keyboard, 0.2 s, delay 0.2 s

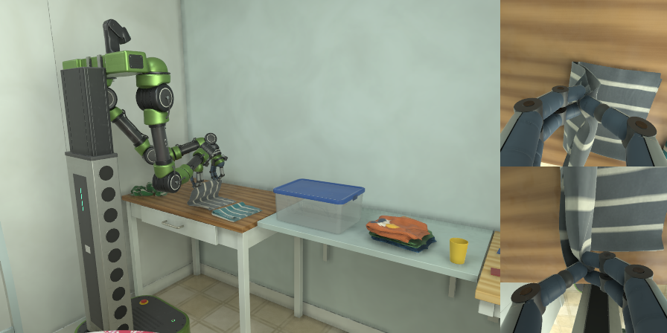R -321 499 1974, -14 98 12, 75 18 -64, 0, tips 0 -4 141, 12 7 145, -12 7 145. L -208 499 2106, -8 99 15, 75 16 -64, 0, tips 0 5 141, 12 -6 144, -12 -8 145. Base. Camera 1400, 0 20 98, 100 2 0

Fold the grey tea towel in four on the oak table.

R> d13 f18 s11 i2 j1 L> d13 f18 s11 i1 q1
